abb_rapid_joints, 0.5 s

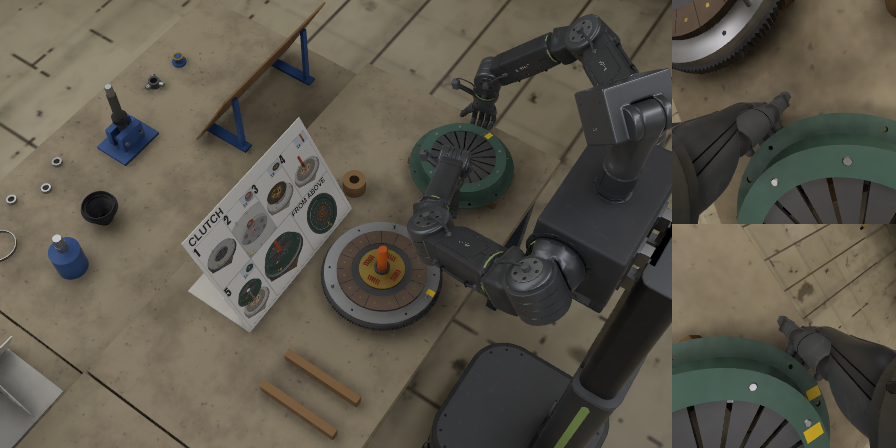R joints 76 53 -125 70 -79 44 -88, 479 -379 32, -13 61 -78, 17 -76 -63, 0, tips 54 80 67, 20 68 88, 4 71 93, -11 66 89, -27 58 77. L joints 56 -11 -99 57 -118 70 -2, 432 -167 31, 14 -61 -78, 17 -76 63, 0, tips 54 -80 67, 19 -68 88, 4 -71 93, -11 -66 89, -26 -57 77. Torso joints 893. Base. Camera -35 920 1752, 32 -43 -85, -82 -58 -2
T_ROB_R: MoveAbsJ [76.2,53.1,-124.6,69.9,-78.8,44.1,-88.3], vmax, fine, tool0;
T_ROB_R: g_MoveTo 0.0;
T_ROB_R: Set_thumb [53.8,80.3,67.2];
T_ROB_R: Set_index [19.6,67.7,88.1];
T_ROB_R: Set_middle [3.7,71.1,92.9];
T_ROB_R: Set_ring [-11.5,65.9,88.9];
T_ROB_R: Set_little [-26.9,57.5,76.6];
T_ROB_L: MoveAbsJ [56.4,-11.1,-98.8,56.8,-118.0,69.6,-2.2], vmax, fine, tool0;
T_ROB_L: g_MoveTo 0.0;
T_ROB_L: Set_thumb [54.0,-80.1,66.8];
T_ROB_L: Set_index [19.4,-68.1,88.4];
T_ROB_L: Set_middle [3.9,-70.8,93.4];
T_ROB_L: Set_ring [-11.2,-65.5,88.9];
T_ROB_L: Set_little [-26.4,-57.3,76.9];
Set_torso [893.0];
Set_base [0.0,0.0,0.0];

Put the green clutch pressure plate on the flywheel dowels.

T_ROB_R: MoveAbsJ [76.5,53.1,-124.8,70.7,-79.4,44.1,-87.3], vmax, fine, tool0;
T_ROB_R: Set_thumb [54.1,80.8,66.5];
T_ROB_R: Set_index [19.6,67.8,88.1];
T_ROB_R: Set_middle [3.7,71.1,92.8];
T_ROB_R: Set_ring [-11.5,65.8,88.9];
T_ROB_R: Set_little [-26.5,57.4,76.7];
T_ROB_L: MoveAbsJ [56.3,-12.3,-98.7,55.1,-117.9,69.4,-2.7], vmax, fine, tool0;
T_ROB_L: Set_thumb [53.7,-80.3,66.4];
T_ROB_L: Set_index [19.4,-68.0,88.4];
T_ROB_L: Set_middle [3.8,-70.7,93.3];
T_ROB_L: Set_ring [-11.3,-65.7,89.3];
T_ROB_L: Set_little [-26.8,-57.9,77.1];
Set_base [0.0,-0.1,0.0];
